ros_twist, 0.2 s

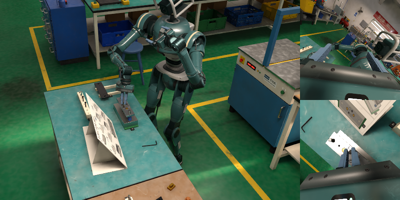R 519 42 136, 34 21 -92, 49 -87 -2, 11. L 375 162 608, -20 -97 -11, -90 14 41, 110. Base. Camera 1634 1284 1367, -60 -54 -59, -69 72 4

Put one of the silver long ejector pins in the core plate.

right_twist: {linear: {x: 0.003, y: -0.001, z: -0.065}, angular: {x: 0.00, y: 0.00, z: 0.00}}
right_gripper: {position: 0.000}
left_twist: {linear: {x: 0.000, y: 0.000, z: 0.000}, angular: {x: 0.00, y: 0.00, z: 0.00}}
left_gripper: {position: 0.110}
cmd_vel: {linear: {x: 0.000, y: 0.000}, angular: {z: 0.00}}
